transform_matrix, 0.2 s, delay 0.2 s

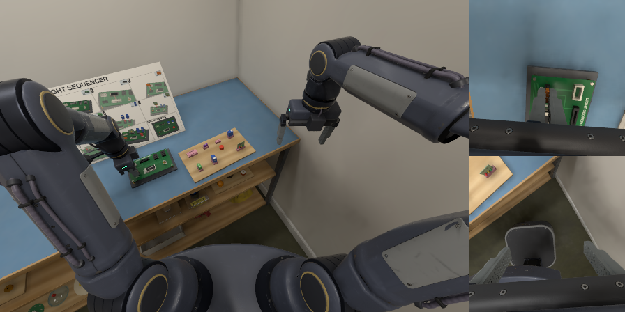R 403 -190 252, 0 0 -100, 0 -100 0, 110. L 426 371 47, 0 0 -100, 88 48 0, 4. Camera 47 0 651, 60 0 -80, -1 -100 0
right matrix: 1.000 0.000 -0.002 0.403 0.000 -1.000 0.000 -0.190 -0.002 0.000 -1.000 0.252; gripper: 0.110
left matrix: -0.483 0.875 0.001 0.426 0.875 0.483 0.001 0.371 0.000 0.001 -1.000 0.047; gripper: 0.004

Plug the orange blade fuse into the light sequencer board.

right matrix: 1.000 -0.001 -0.002 0.403 -0.001 -1.000 0.001 -0.190 -0.002 -0.001 -1.000 0.252
left matrix: -0.484 0.875 0.002 0.426 0.875 0.484 0.002 0.371 0.001 0.002 -1.000 0.048; gripper: 0.036
